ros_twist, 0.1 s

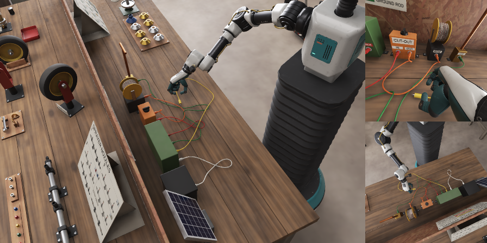R 361 -570 51, 28 30 -91, 71 -70 -2, 11, tips 18 29 106, 18 65 108, 7 44 74, -10 40 66, -21 39 60. Base. Camera 1162 348 1313, -42 -47 -78, -70 71 -5

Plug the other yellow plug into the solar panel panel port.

twist: {linear: {x: -0.029, y: -0.039, z: -0.017}, angular: {x: -0.05, y: -0.02, z: 0.34}}
gripper: {position: 0.011}
thumb: {thumb_x: 0.000, thumb_y: 0.000, thumb_z: 0.000}
index: {index_x: 0.000, index_y: 0.000, index_z: 0.000}
middle: {middle_x: 0.000, middle_y: 0.000, middle_z: 0.000}
ring: {ring_x: 0.000, ring_y: 0.000, ring_z: 0.000}
little: {little_x: 0.000, little_y: 0.000, little_z: 0.000}
cmd_vel: {linear: {x: 0.000, y: 0.000}, angular: {z: 0.00}}
